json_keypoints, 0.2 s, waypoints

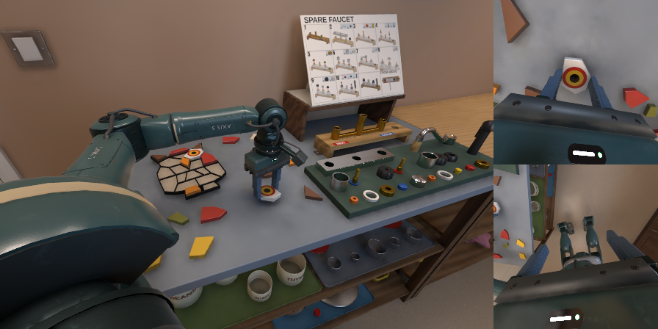R 350 -46 352, 0 0 -100, 0 -100 0, 110. L 459 355 35, 0 -1 -100, -99 16 0, 51. Base. Head 45 34. Camera 92 62 435, 58 58 -57, 71 -71 0
{"right": {"points": [349.8, -46.2, 471.7, 349.6, 18.8, 351.7, 349.7, -111.2, 351.6]}, "left": {"points": [459.1, 356.4, 154.8, 424.5, 361.1, 34.7, 494.1, 349.5, 34.9]}, "base": [0.0, 0.0, 0.000], "head": [0.785, 0.602]}

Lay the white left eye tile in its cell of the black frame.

{"right": {"points": [349.5, -46.2, 471.8, 349.4, 18.9, 351.8, 349.4, -111.1, 351.8]}, "left": {"points": [435.7, 428.8, 195.8, 403.6, 427.8, 75.6, 469.2, 427.5, 76.0]}, "base": [-0.4, 0.3, 0.000]}
